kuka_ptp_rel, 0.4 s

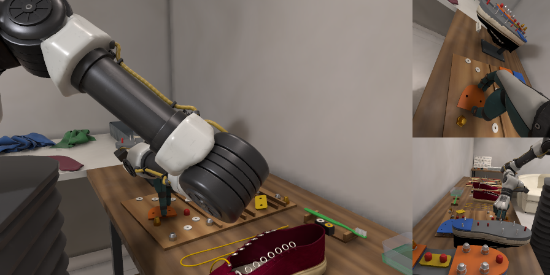R joints -34 49 131 15 -54 41, 322 -339 31, 0 0 -100, 100 -4 0, 47, tips 15 15 125, 23 77 125, 6 76 125, -10 43 57, -22 41 52. Torso joints 339. Base. Camera -520 -368 418, 97 -10 -24, -10 -99 -1

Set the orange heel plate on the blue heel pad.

PTP_REL {A1 5.65, A2 3.14, A3 3.26, A4 0.73, A5 -8.98, A6 6.40}
GRIP(31.7)
SET_ring({ring_x -0.5, ring_y 0.4, ring_z -1.2})
SET_little({little_x -0.2, little_y 1.0, little_z 0.2})
